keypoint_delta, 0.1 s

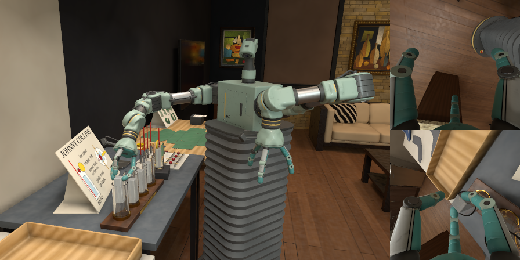R -283 474 1081, -15 71 -69, 15 70 69, 35, tips 0 -31 147, 21 11 150, -19 10 149. L 247 398 962, 0 100 0, -54 0 84, 142, tips 0 82 147, 71 -41 147, -71 -41 147. Base. Camera 670, 0 26 97, 100 -1 0

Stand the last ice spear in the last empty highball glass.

R500509500503510510498489490t500500499i494498498m506499498 L500500500 B500500500
